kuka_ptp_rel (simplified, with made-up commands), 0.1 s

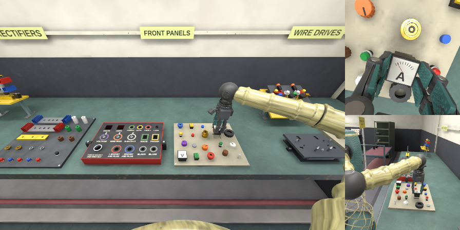R joints 91 72 90 116 -90 -90 -31, 631 -399 892, 1 0 -100, 97 -26 1, 47. Torso joints 564. Base. Head -12 38. Camera 123 -19 1428, 77 -16 -61, -21 -98 0

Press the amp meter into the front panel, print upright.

PTP_REL {A1 0.23, A2 -1.87, A3 1.15, A4 -0.31, A5 0.87, A6 -1.21, A7 4.60}
GRIP(37.4)
